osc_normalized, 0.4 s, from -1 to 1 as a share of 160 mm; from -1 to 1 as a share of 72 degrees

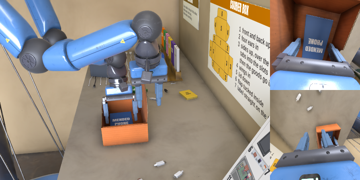R 606 -226 192, -3 18 -98, -97 -23 -1, 44. L 483 -47 35, 4 -20 -98, -98 -21 0, 94. Base. Camera 683 -981 557, -14 91 -40, 99 12 -6

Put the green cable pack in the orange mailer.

[0.000, 0.000, 0.000, 0.000, 0.000, 0.000, 0.07, -0.038, 0.141, 0.440, 0.013, 0.004, 0.049, -0.91, 0.000, 0.000, 0.000]
